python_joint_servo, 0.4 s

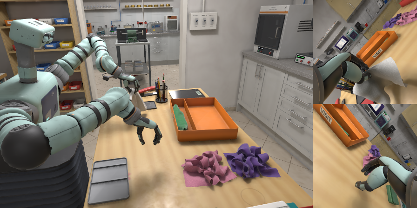R joints 89 82 -70 120 -136 82 -138, 520 -242 1012, 0 0 -100, 100 0 0, 30, tips 13 18 105, 18 60 106, 4 60 106. L joints 126 73 -100 133 82 -77 115, 479 130 1067, 21 -2 -98, -97 10 -21, 1, tips 13 -32 103, 18 -45 104, 3 -47 104. Torso joints 214. Base. Camera 476 -868 1448, 11 90 -41, 99 -13 -3
right.servo_j([1.546, 1.431, -1.218, 2.101, -2.382, 1.432, -2.406])
right.gripper.move(0.030)
right.move_thumb(0.013, 0.018, 0.105)
right.move_index(0.018, 0.060, 0.106)
right.move_middle(0.004, 0.060, 0.106)
left.servo_j([2.192, 1.268, -1.744, 2.326, 1.431, -1.349, 2.005])
left.gripper.move(0.001)
left.move_thumb(0.013, -0.032, 0.103)
left.move_index(0.018, -0.045, 0.104)
left.move_middle(0.003, -0.047, 0.104)
torso.move(0.214)
base.move(0.000, 0.000, 0.000)

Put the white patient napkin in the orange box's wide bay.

right.servo_j([1.543, 1.415, -1.223, 2.077, -2.380, 1.426, -2.415])
right.move_index(0.018, 0.061, 0.105)
left.servo_j([2.180, 1.259, -1.746, 2.305, 1.425, -1.336, 1.989])
left.gripper.move(0.000)
left.move_thumb(0.014, -0.038, 0.101)
left.move_index(0.017, -0.040, 0.102)
left.move_middle(0.003, -0.045, 0.103)
base.move(0.019, 0.000, 0.000)
